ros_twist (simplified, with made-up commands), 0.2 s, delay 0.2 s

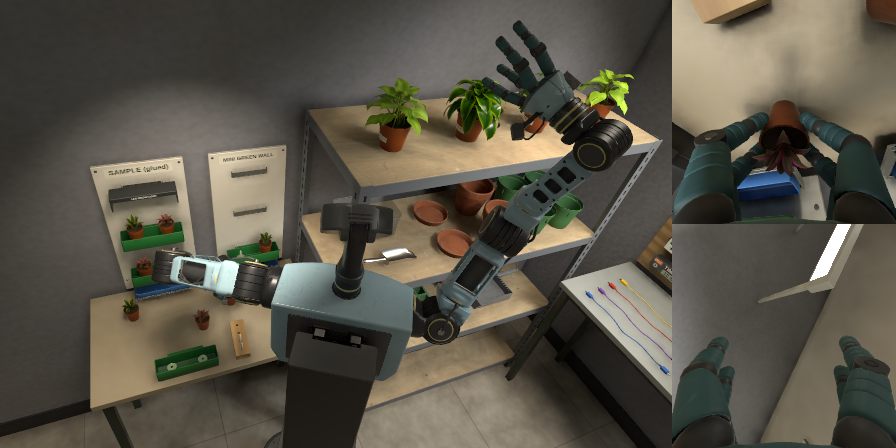R 168 -192 1157, 53 78 33, -65 13 75, 112, tips 19 -66 131, 19 66 131, -19 66 131, -19 -66 131. L 411 434 48, 26 5 -97, -19 98 0, 31, tips 19 24 130, 19 -23 130, -19 -26 131, -19 26 131. Base. Camera -650 2 1421, 75 5 -66, 16 -98 11

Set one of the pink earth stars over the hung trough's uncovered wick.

right_twist: {linear: {x: 0.000, y: 0.000, z: 0.000}, angular: {x: 0.00, y: 0.00, z: 0.00}}
right_gripper: {position: 0.112}
right_thumb: {thumb_x: 0.000, thumb_y: 0.000, thumb_z: 0.000}
right_index: {index_x: 0.000, index_y: 0.000, index_z: 0.000}
right_middle: {middle_x: 0.000, middle_y: 0.000, middle_z: 0.000}
right_ring: {ring_x: 0.000, ring_y: 0.000, ring_z: 0.000}
left_twist: {linear: {x: 0.005, y: 0.000, z: 0.050}, angular: {x: 0.00, y: 0.00, z: 0.04}}
left_gripper: {position: 0.016}
left_thumb: {thumb_x: 0.000, thumb_y: 0.000, thumb_z: 0.000}
left_index: {index_x: 0.000, index_y: 0.000, index_z: 0.000}
left_middle: {middle_x: 0.000, middle_y: 0.000, middle_z: 0.000}
left_ring: {ring_x: 0.000, ring_y: 0.000, ring_z: 0.000}
cmd_vel: {linear: {x: 0.000, y: 0.000}, angular: {z: 0.00}}
